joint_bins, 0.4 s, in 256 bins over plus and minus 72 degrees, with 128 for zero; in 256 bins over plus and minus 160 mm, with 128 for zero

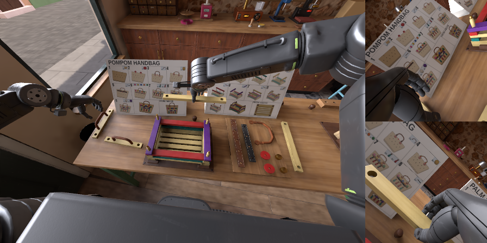R joints 118 15 -122 103 71 -58 93, 539 1 201, 0 0 -100, 100 5 0, 22, tips 13 23 104, 18 57 105, 3 58 105, -10 56 102, -23 55 92. L joints 99 96 -106 107 96 -48 -15, 445 439 152, 0 0 -100, -92 40 0, 38, tips 12 -14 105, 17 -65 105, 3 -65 105, -10 -64 102, -23 -67 92. Torso joints 711. Base. Camera 127 10 572, 59 6 -80, 10 -99 0

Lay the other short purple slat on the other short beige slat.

127 129 128 127 128 129 127 22 127 128 128 128 128 128 128 128 128 127 129 128 128 128 128 128 127 128 128 127 128 129 121 128 128 128 128 128 128 128 128 128 128 128 128 128 128 128 128 86 166 128
